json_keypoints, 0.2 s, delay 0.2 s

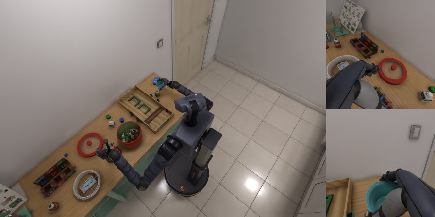R 618 -331 174, 55 38 -74, 75 -62 24, 86, tips 22 -6 125, 22 95 125, 0 95 129, -19 89 124, -43 72 111. L 488 451 293, 55 -46 -70, -52 -84 15, 96, tips 15 12 123, 21 -106 124, 4 -106 125, -13 -107 122, -28 -104 102. Base. Camera -187 502 1501, 38 -40 -84, -78 -63 -5
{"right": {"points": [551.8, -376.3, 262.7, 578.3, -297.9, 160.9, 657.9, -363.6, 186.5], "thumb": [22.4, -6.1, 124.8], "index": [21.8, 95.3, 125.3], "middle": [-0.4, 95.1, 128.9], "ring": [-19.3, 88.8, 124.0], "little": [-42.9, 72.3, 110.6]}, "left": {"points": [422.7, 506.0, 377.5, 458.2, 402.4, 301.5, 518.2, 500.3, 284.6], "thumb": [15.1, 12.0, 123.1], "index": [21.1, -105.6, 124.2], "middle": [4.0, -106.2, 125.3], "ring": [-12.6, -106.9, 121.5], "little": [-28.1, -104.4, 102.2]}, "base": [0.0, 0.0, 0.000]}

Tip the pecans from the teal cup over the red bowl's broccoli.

{"right": {"points": [552.6, -444.5, 212.1, 593.0, -368.1, 117.1, 651.7, -436.6, 130.9], "thumb": [13.5, 29.3, 127.0], "index": [20.6, 85.0, 126.2], "middle": [2.2, 83.0, 129.3], "ring": [-15.9, 74.6, 123.5], "little": [-34.6, 63.5, 110.8]}, "left": {"points": [422.5, 506.1, 377.5, 458.0, 402.5, 301.5, 517.9, 500.4, 284.7]}}
